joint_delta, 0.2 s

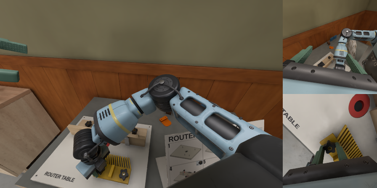R joints 103 -4 -116 93 -88 64 58, 344 76 55, 0 0 -100, 61 -79 0, 36. L joints 85 44 -26 112 -71 78 -17, 401 140 526, 25 -88 -40, -96 -17 -21, 110. Torso joints 510. Base. Camera 106 -30 592, 77 -28 -57, -34 -94 0

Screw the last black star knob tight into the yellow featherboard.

R500501500502499500535496 B500500500
